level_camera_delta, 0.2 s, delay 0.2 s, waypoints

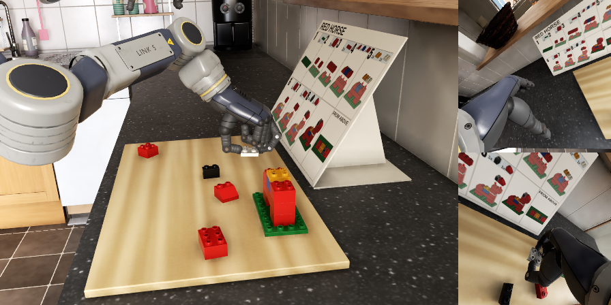R 30 293 728, 1 100 0, 100 -1 -7, 15, tips 18 25 107, 17 67 107, 6 44 65, -9 41 58, -21 40 53. L -178 35 1067, 0 100 0, -92 0 -39, 96, tips 15 12 123, 21 -106 124, 4 -106 125, -13 -107 122, -28 -104 102. Base. Camera 1253, -1 36 93, 100 3 0

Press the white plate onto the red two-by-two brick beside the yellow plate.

R525472399500489501486t500510496i502491496m500501498r499501499l500501499 L500501500 B499500500
